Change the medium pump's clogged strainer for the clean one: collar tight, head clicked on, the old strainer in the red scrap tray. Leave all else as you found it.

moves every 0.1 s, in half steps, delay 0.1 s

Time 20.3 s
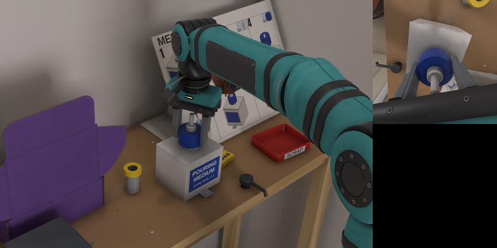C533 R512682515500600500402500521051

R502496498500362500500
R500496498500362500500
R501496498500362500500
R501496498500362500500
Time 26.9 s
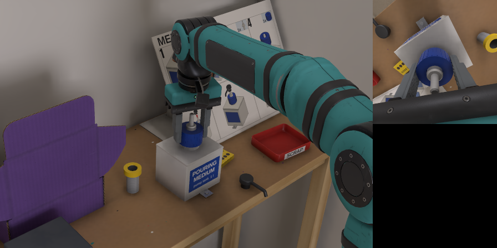C533 R512681515500600500423500436051

R501496496499362502500
R502496496498362501500
R503496496500362500500
R501496498500362500500
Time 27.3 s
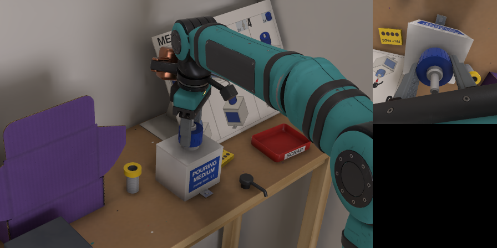C533 R512681515500600500483500401051

R502496498500364500500
R503496496500364500500
R501496496500362500500
R501496498500362500500
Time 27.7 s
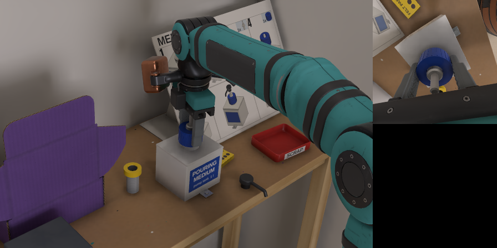C533 R512681515500600501558501419051

R501496499500362500500
R502496499500366500500
R502496499500382500500
R501496498500406500500
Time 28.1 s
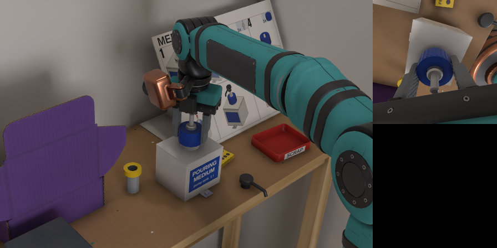C533 R512681515500600500599500485051

R502496498500440500500
R500496498500470500511
hold
R500498498
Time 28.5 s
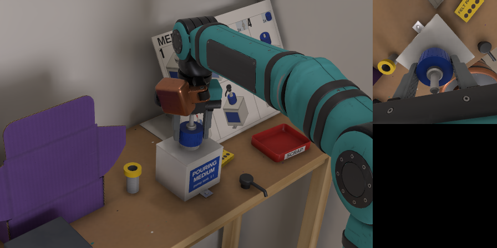C533 R512681515500600500598500519062

hold
hold
hold
R500496498500544500500
R500496498500590500500
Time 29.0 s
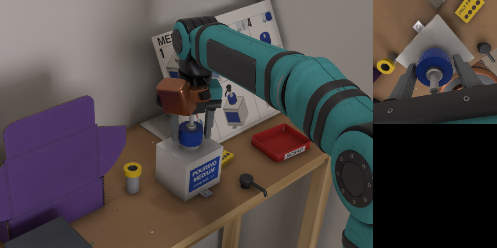C533 R512681515500600500598500519062

R500498498500626500500
R500498496500636500500
R499498496500636500500
R501496497500638500500
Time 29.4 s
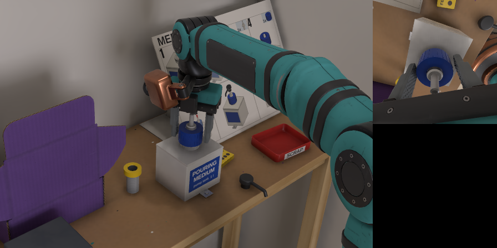C533 R512681515500600500588500452062

R501496497500638500500
R501496499500638500500
R499498497500638500500
R501498498501638498500
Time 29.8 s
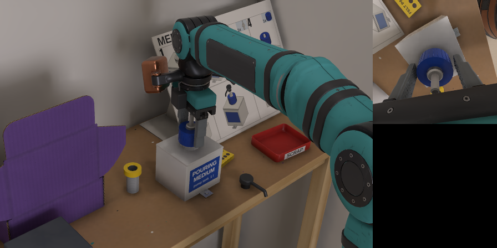C533 R512681515500600499517499401062

R501498496502638498500
R500496496502636498500
R499496496502636500500
R499496498500638500500
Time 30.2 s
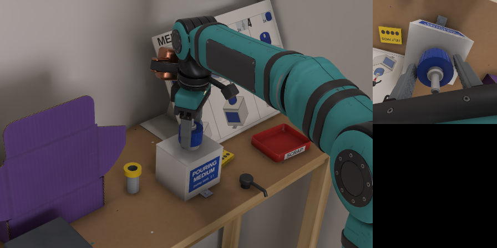C533 R512681515500600500450500414062

R502498499500638500500
R501498499500638500500
R501498498501638498500
R499496497501638498500
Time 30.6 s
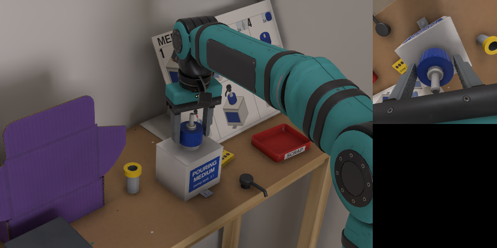C533 R512681515499600500403499476062

R501496496500638498500
R500498496500636500500
R501498498500636500500
R501498497500634500500
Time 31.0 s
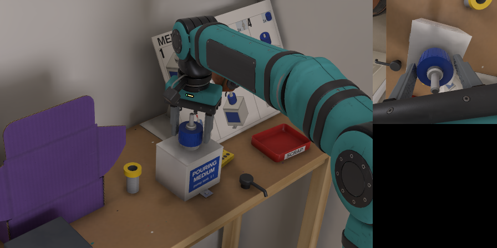C533 R512681515500600500415500553062

R500498497500618500500
R500496497500594500500
R499496497500558500500
R501496498498530499478
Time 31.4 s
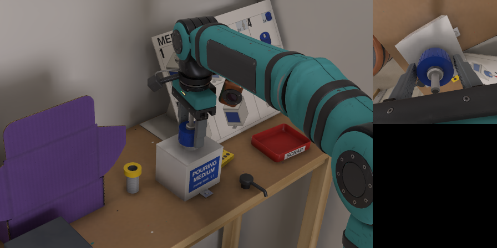C533 R512681515500600501466499594062

R501498498
hold
hold
R501498498500492500500
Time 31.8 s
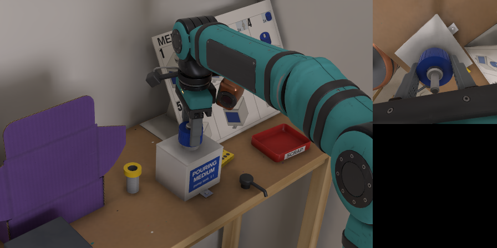C533 R512681515500600500473500596050

R501498498500454500500
R501498498500412500500
R501498498500378500500
R501496498500366500500
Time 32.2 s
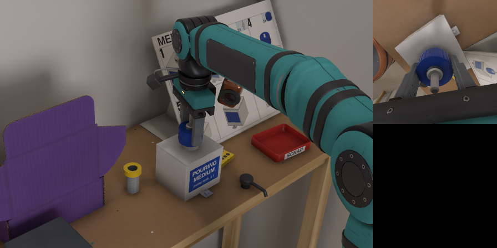C533 R512681515500600500438500579050

R500496497500362500500
R500496497500362500500
R501496497500362500500
R501496498500362500500
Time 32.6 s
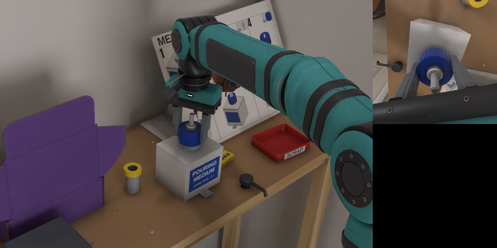C533 R512681515500600500402500520050

R502496496500362500500
R500496496500362500500
R501496496500362500500
R502496496500362500500
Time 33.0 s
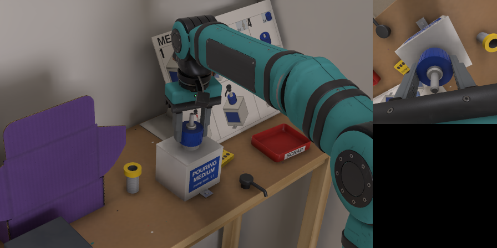C533 R512681515500600500423500436050

R503496497500362500500
R500496497500362500500
R501496497500364500500
R501494498500364500500
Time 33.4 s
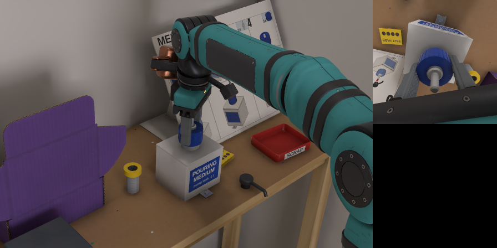C533 R512681515500600500493500400050

R502494498500362500500
R502494498500362500500
R501494498500362500500
R501494498500362500500
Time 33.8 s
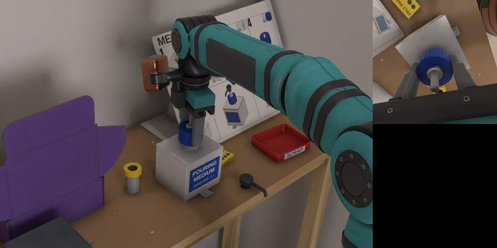C533 R512681515500600500559500419050

R501494499500362500500
R500494497500366500500
R501496497500382500500
R501496498500406500500
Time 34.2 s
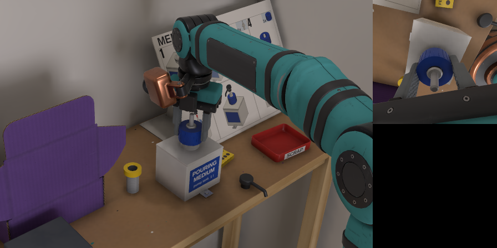C533 R512680515500600500600500493050

R500496498500440500500
hold
hold
hold
